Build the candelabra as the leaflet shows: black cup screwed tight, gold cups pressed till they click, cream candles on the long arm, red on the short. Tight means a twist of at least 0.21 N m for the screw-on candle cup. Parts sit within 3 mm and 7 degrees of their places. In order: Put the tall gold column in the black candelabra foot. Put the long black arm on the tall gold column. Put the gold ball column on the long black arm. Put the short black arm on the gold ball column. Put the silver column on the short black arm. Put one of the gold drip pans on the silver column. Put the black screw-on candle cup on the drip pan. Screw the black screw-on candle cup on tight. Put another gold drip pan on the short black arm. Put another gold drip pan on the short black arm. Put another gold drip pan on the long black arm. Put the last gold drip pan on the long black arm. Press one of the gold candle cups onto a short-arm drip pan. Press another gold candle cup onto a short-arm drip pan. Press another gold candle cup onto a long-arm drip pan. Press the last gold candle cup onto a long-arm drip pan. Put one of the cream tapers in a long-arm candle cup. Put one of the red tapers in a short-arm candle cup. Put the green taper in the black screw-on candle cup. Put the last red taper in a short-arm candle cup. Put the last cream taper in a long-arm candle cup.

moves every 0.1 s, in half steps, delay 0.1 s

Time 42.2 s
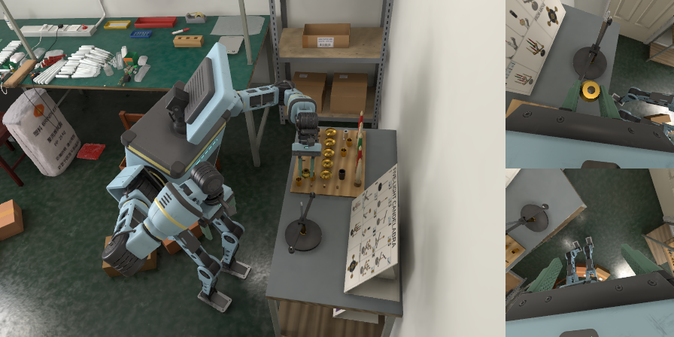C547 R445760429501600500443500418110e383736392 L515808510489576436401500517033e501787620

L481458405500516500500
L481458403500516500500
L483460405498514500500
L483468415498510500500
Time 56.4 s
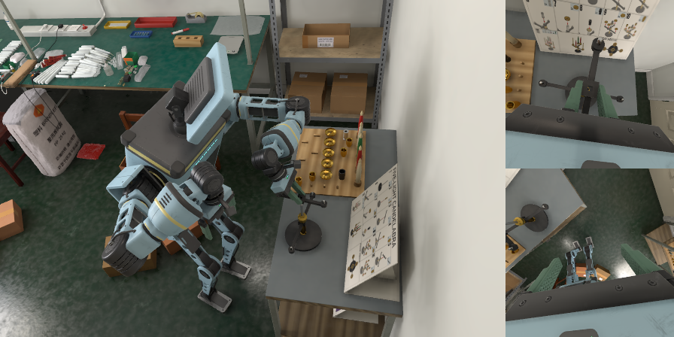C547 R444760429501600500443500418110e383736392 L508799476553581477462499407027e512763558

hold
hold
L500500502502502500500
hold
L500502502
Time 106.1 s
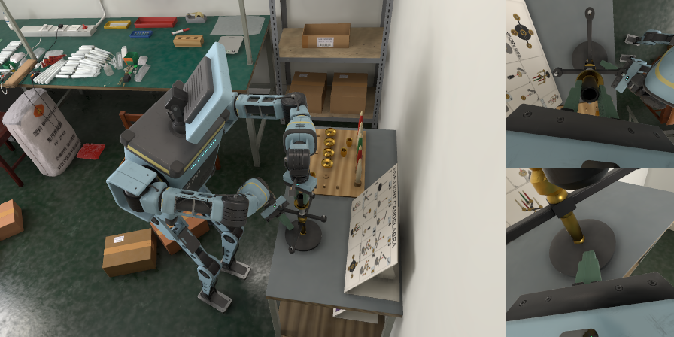C547 R497854483560554440429501430000e451779454 L508800476500600499418500557029e510755553

L506504497500524500500
L506504497500566500500
L506504497500596500500
L506504497500606500500
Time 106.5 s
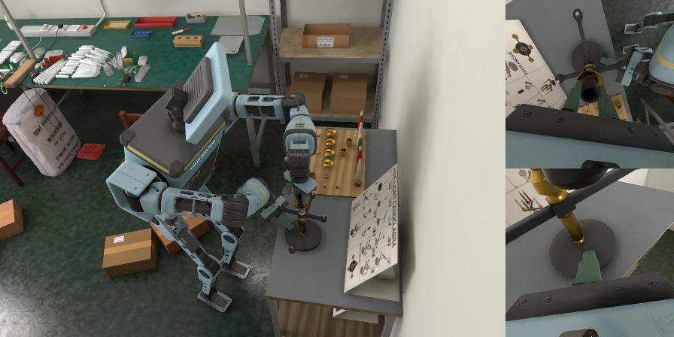C547 R497854483559554440429501430000e451779454 L508800476500600499439501580029e510755553

L506504497500606500500
L506504497500606502500
L506504497500606502500
L506504497500608500500
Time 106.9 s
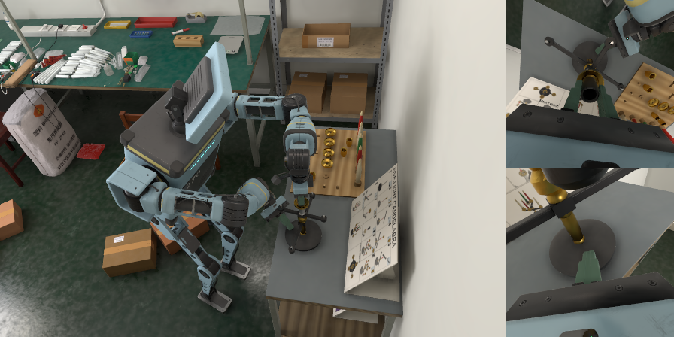C547 R497854483559554440429501430000e451779454 L508800477500600499513501599029e511757553

L506504497500606500500
L506504497500606500500
L506504497500608500500
L507504495500608500500
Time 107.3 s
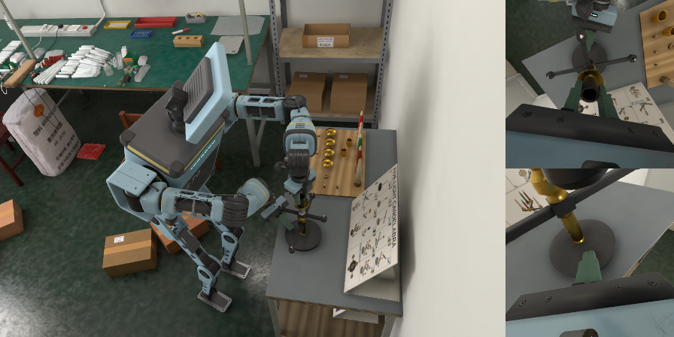C547 R497854483559554440429501430000e451779454 L508800477500600499579500561029e511758553

L507504495500606500500
L507504495500606502500
L505504495500608502500
L505504495500608500500
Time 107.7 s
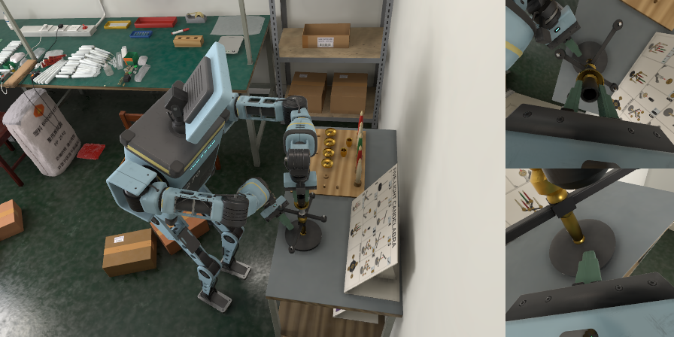C547 R497854483559554440429501430000e451779454 L508800477500600499599500487029e511759553

L505504495500606500500
L505504497500608502500
L505504497500608502500
L505504497500606500500
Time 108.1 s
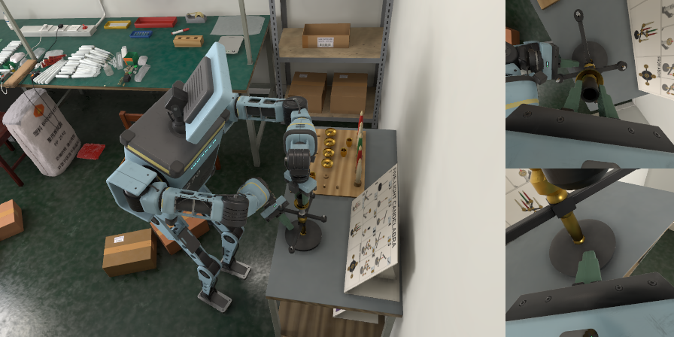C547 R497854483559554440429501430000e451779454 L508800477500600499560499420029e511759553

L505504497500606502500
L505504497500606502500
L505504497500606500500
L505504497500604500500
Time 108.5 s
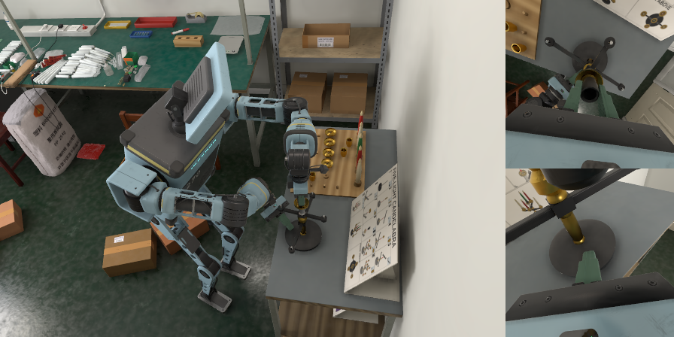C547 R497854483559554440429501430000e451779454 L508800477500600499496499400029e511760552

L505504497500604500500
L505504497500606500500
L505504497500606500500
L505504497500606500500
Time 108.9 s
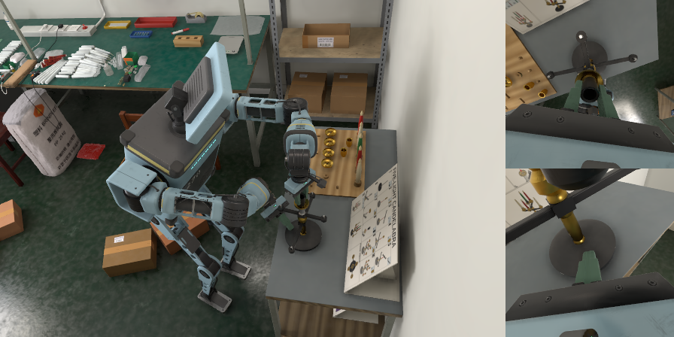C547 R497854483559554440429501430000e451779454 L508800476500600499420500440029e511761552

L505504497500582500500
L505504497500540500500
hold
hold
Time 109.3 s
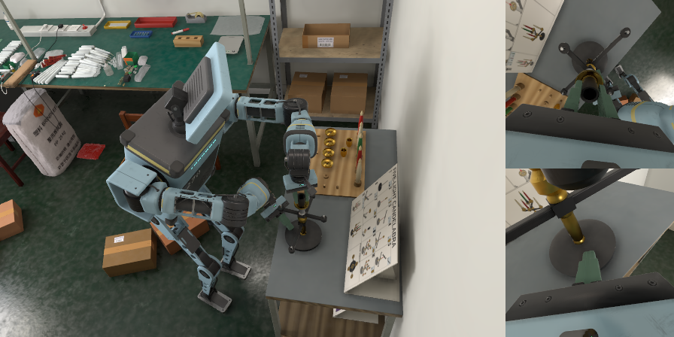C547 R497854483559554440429501430000e451779454 L508800476500600499402500483029e511761552

L505504497500500500512
hold
hold
hold
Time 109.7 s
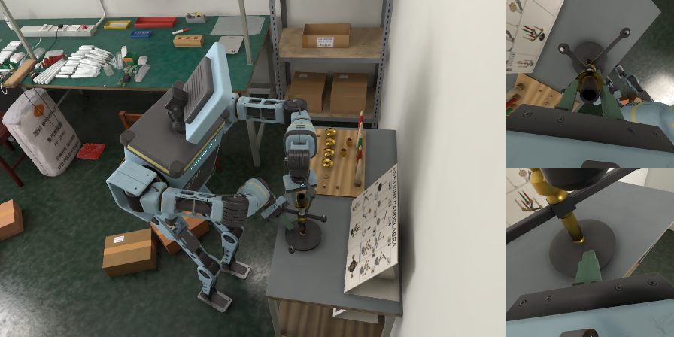C547 R497854483559554440429501430000e451779454 L508800476500600499401500483041e511761552

L506502499500492502500
L506502499500456502500
L504502499500418500500e501492504
L504504499500398500500
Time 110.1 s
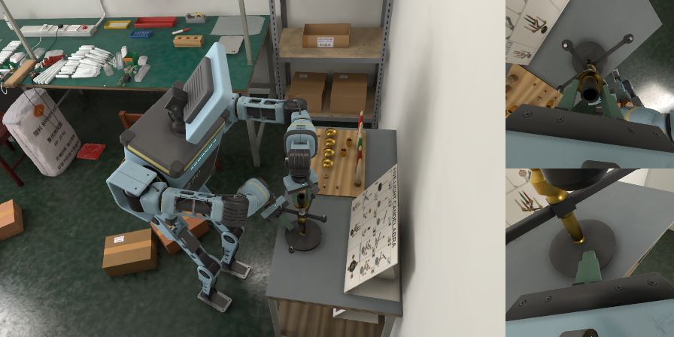C547 R498854483560554440429501430000e451779454 L508800476500600499408499462041e511761552

L504502499500394500500
L504502499502396502500
L504504499502396502500
L505504497500394500500
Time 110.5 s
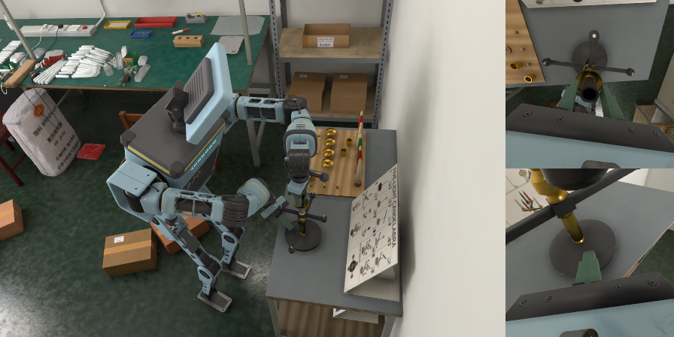C547 R498854483560554440429501430000e451780454 L508800476500600499461499408041e511760553

L505504497500394500500
L504502499500394500500
L504502499500394502500
L504502499500396502500
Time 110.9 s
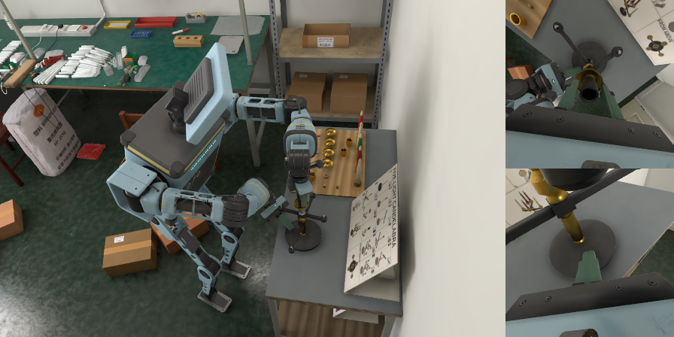C547 R497854483560554440429501430000e451780454 L508800476500600499538499408041e511760552

L504504499500396500500
L505504497500394500500e500490502
L505502497500394500500
L504502499500396500500
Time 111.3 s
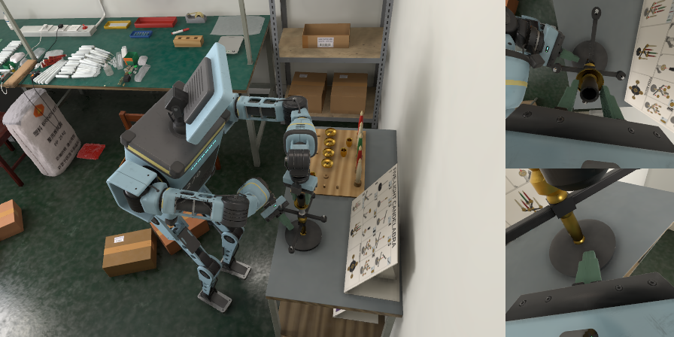C547 R497854483559554440429501430000e451780454 L508800476500600499592499462041e511759553

L504504499502396502500
L504502499500394502500
L504502499500394500500
L504504499500394500500
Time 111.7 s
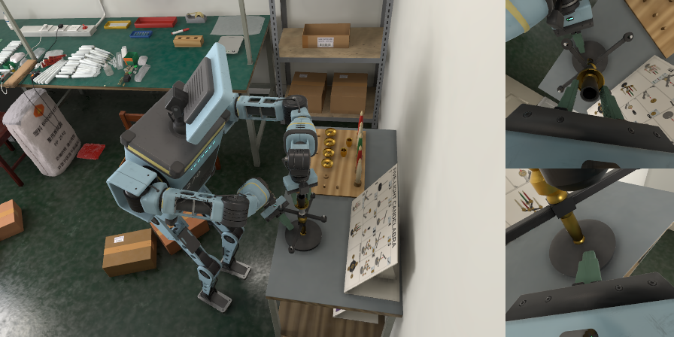C547 R498854483559554440429501430000e451780454 L508800476500600499593500538041e511758553

L505504497500394502500
L505502497500396502500
L504502499502396500500
L504502499502394500500
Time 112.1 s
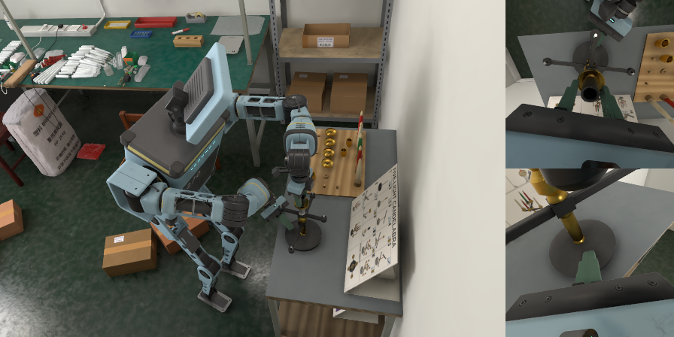C547 R497854483559554440429501430000e451780454 L508800476500600499539501592041e511758553

L505504497500394500500
L505504497500396500500e499492504
L504502499500396502500
L506502499500394502500
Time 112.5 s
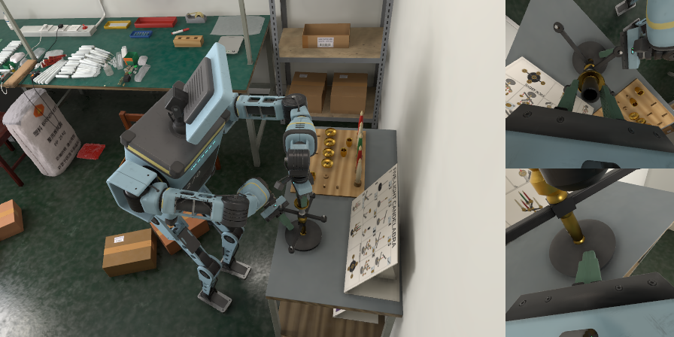C547 R497854483559554440429501430000e451780454 L508800476500600499462501593041e511757553

L504504499502402502500
L504502499502438500500
hold
hold
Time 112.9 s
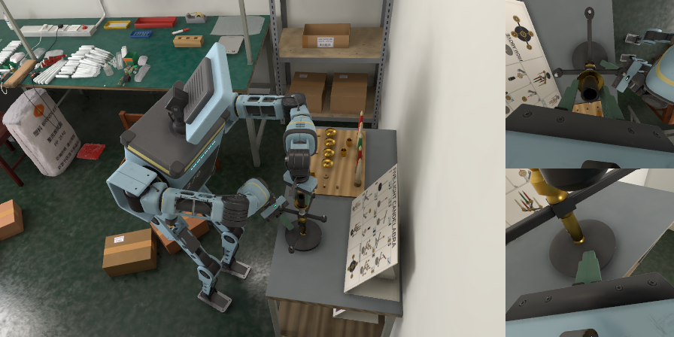C547 R497854483559554440429501430000e451780454 L508800476500600499418501557041e511755553

L504504499500500502475
hold
hold
hold
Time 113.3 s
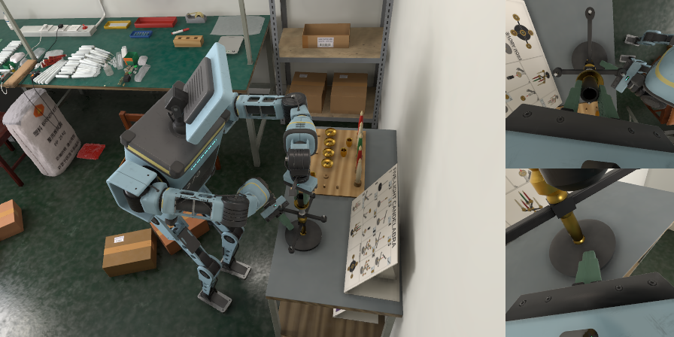C547 R497854483559554440429501430000e451780454 L508800477500600499418500557029e511756553

L505504497500508500500
L505504497500544500500
L505504497500582500500
L505504497500602500500
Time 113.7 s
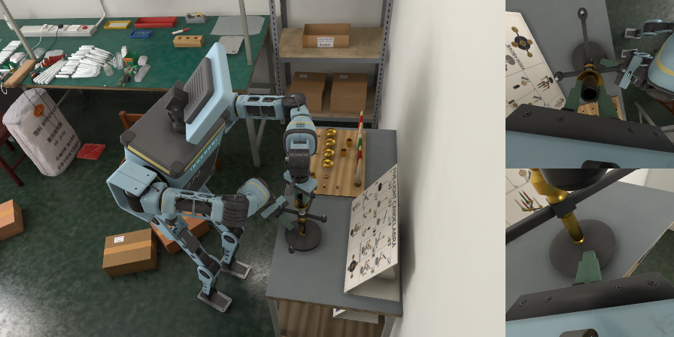C547 R497854483559554440429501430000e451780454 L508800477500600499433500574029e511756553

L505504497500606500500
L505504497498606500500
L505504497498606500500
L505504497498604500500
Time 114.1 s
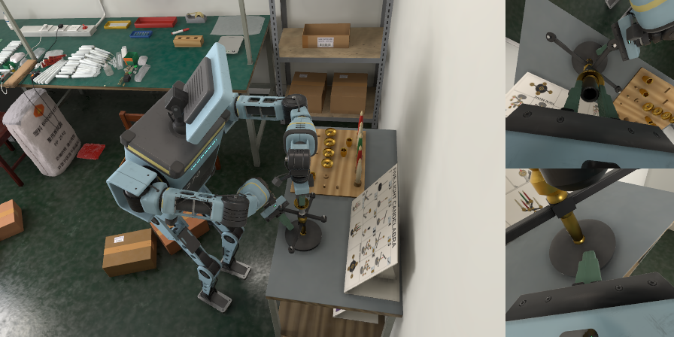C547 R497854483559554440429501430000e451780454 L508800477500600499495501600029e511757553

L505504497498604500500
L505504497498606500500
L505504497498606500500
L505504497498606500500
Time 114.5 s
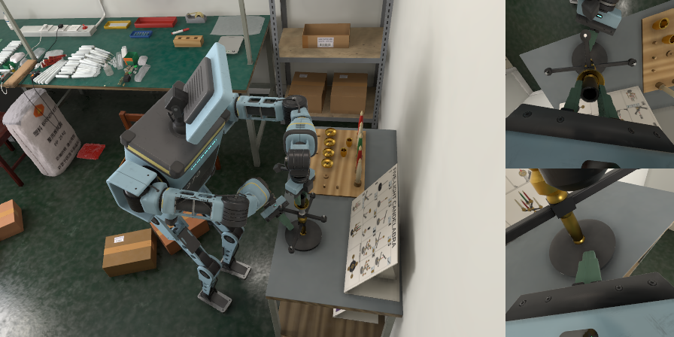C547 R497854483559554440429501430000e451780454 L508800477500600499574500568029e511758553

L505504497500606500500
L505504497500606502500
L505504497500604502500
L505504497500604502500e500496502
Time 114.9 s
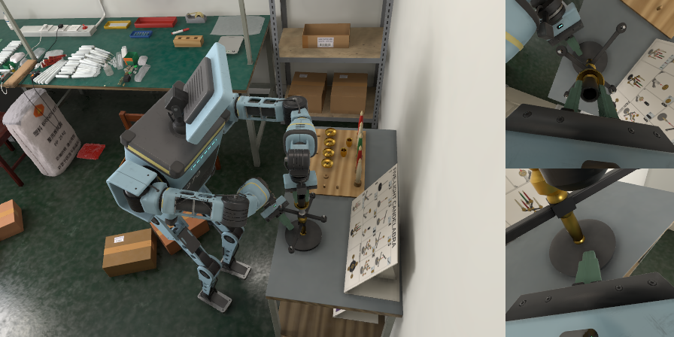C547 R497854483559554440429501430000e451780454 L508800477500600499600500506029e511759553

L505504497500606502500
L505504497500606502500
L505504497500606502500
L505504497500606502500
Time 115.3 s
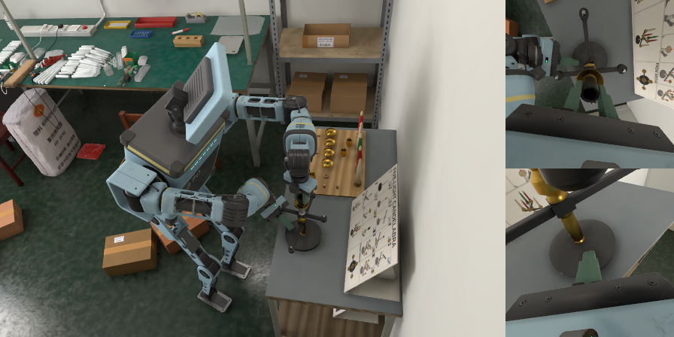C547 R497854483559554440429501430000e451779454 L508800477500600499568499426029e511759553

L505504497500604500500
L505504497500604500500
L505504497500606500500
L505504497500606500500
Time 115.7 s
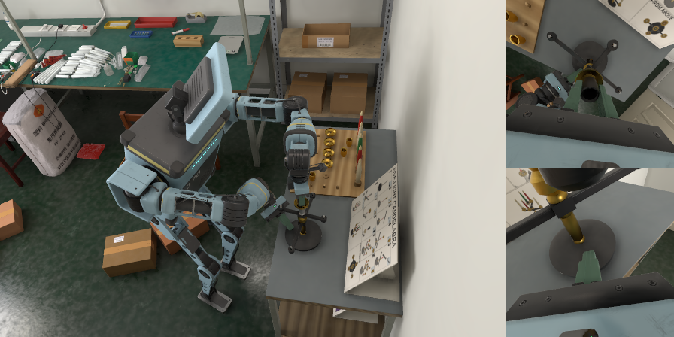C547 R497854483559554440429501430000e451779454 L508800477500600499496499400029e511760553

L505504497500606500500
L505504497500606500500
L505504497500606500500
L505504497500604500500
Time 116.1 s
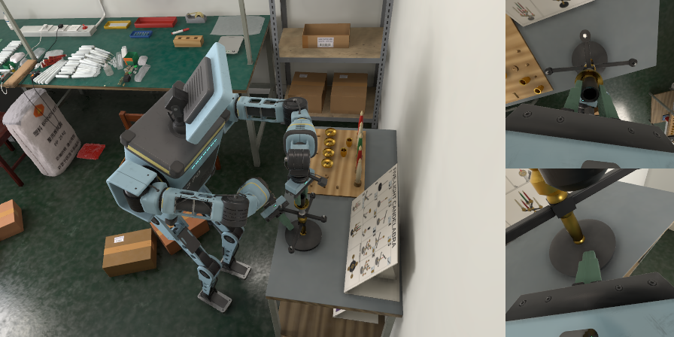C547 R497854483559554440429501430000e451779454 L508800477500600499426499432029e511760553

L505504497500598500500
L505504497500562500500
L505504497500524500500
hold
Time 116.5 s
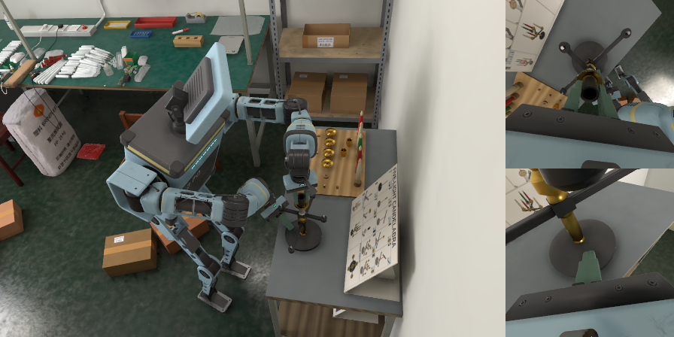C547 R497854483559554440429501430000e451779454 L508800477500600499402500482029e511761552

hold
L505504497500498500512
hold
hold
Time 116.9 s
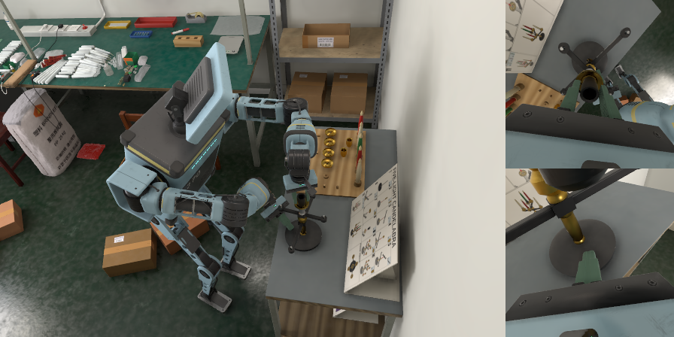C547 R497854483559554440429501430000e451779454 L508800476500600499402500483041e511761552

hold
L506502499500494500500
L506502499500458500500
L504502499500418502500
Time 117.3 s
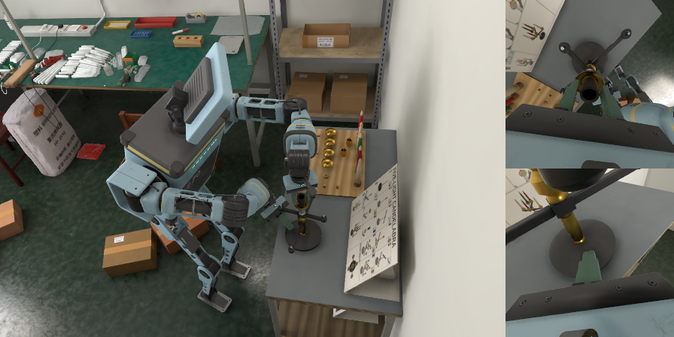C547 R497854483559554440429501430000e451779454 L508800476500600499402500481041e511761552

L505502497500398502500
L505504497500394500500
L504504499502394500500
L504502499502396502500e500492502
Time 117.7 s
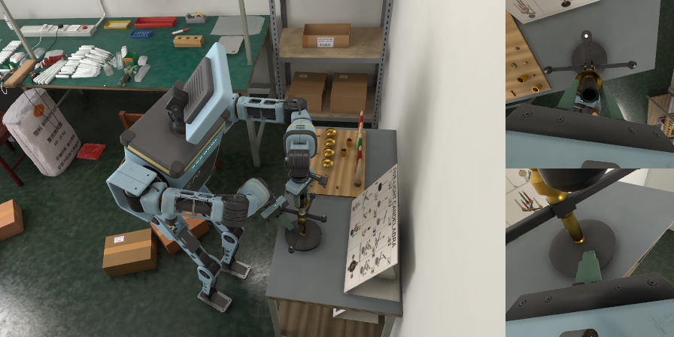C547 R497854483559554440429501430000e451779454 L508800476500600499444499417041e511761552

L504502499500394502500
L504502499500394500500
L504504499500396500500
L505504497500396500500
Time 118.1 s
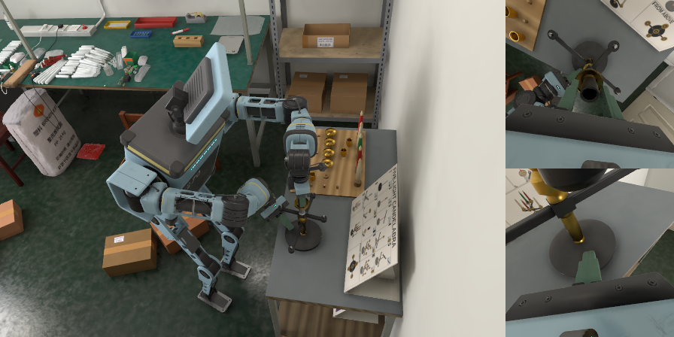C547 R497854483559554440429501430000e451779454 L508800476500600499510499400041e511760553

L505504497500394502500
L505502497500394502500
L504502499500394500500
L504504499502394500500
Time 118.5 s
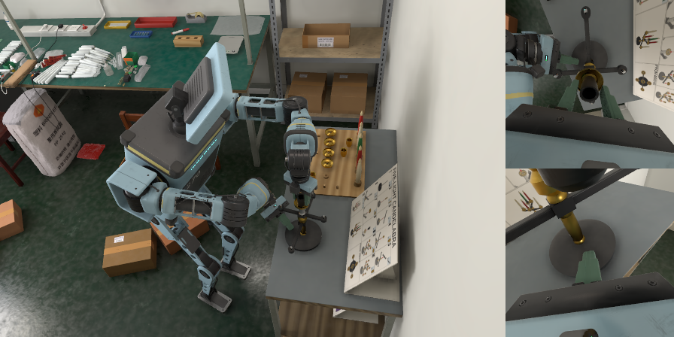C547 R497854483559554440429501430000e451779454 L508800476500600499583499444041e511760553

L504504499502396500500
L504502499500396500500
L504502499500394500500e499490504
L506502499500394502500
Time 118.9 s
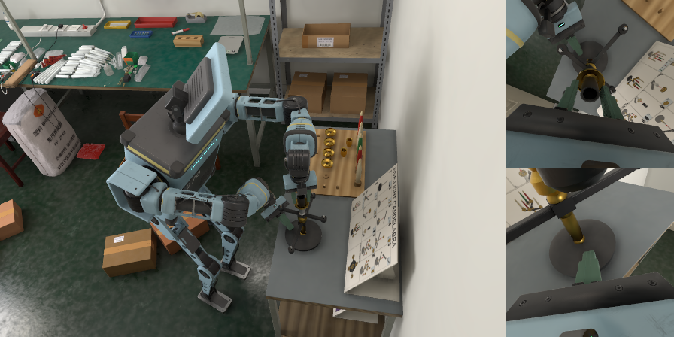C547 R497854483559554440429501430000e451779454 L508800476500600499598500519041e511759553

L505502497500396502500
L505506497500396500500
L504504499500396500500
L504502499500394500500
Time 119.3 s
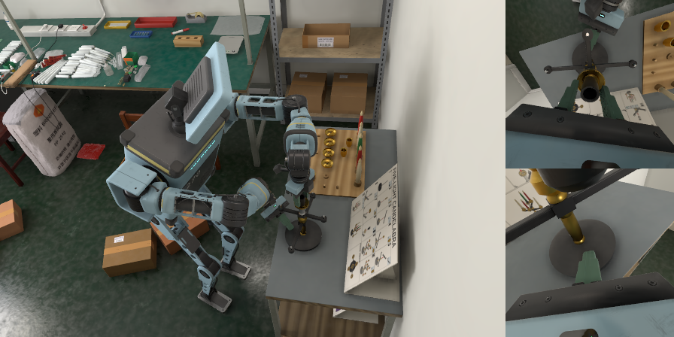C547 R497854483559554440429501430000e450779454 L508800476500600499564501577041e511758553

L504502499502394502500
L505502497502396502500
L505502497500396500500
L504504499500394500500e500488500
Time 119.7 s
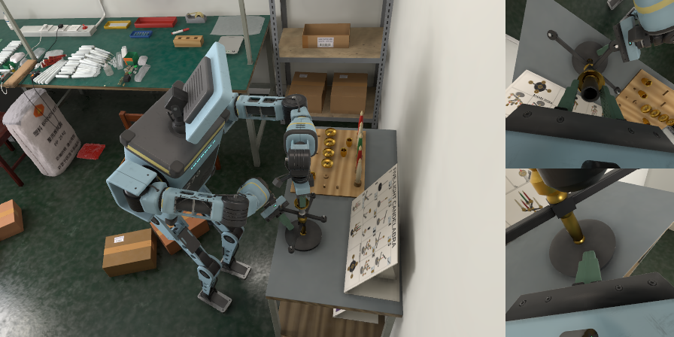C547 R497854483559554440429501430000e450779454 L508800476500600499491501600041e511757553

L504504499500394500500
L504502499500402500500
L504502499500440502500
L504504499502478502500
